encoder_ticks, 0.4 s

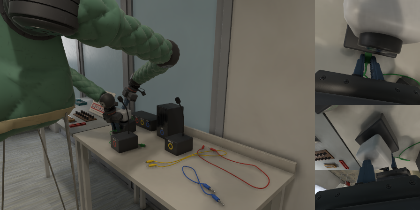R joints 78 -15 -108 56 -66 59 -113, 680 447 169, -30 33 -89, -12 -94 -31, 0. L joints 61 67 -104 116 35 -59 92, 597 411 49, 33 13 -94, 36 -93 0, 16. Torso joints 887. Base. Camera -88 -784 539, 63 74 -24, 76 -65 0
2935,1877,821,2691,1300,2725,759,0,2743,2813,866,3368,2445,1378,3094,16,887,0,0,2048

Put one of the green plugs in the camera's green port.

2923,1871,813,2678,1296,2722,754,0,2737,2816,869,3377,2421,1371,3112,0,885,0,0,2048
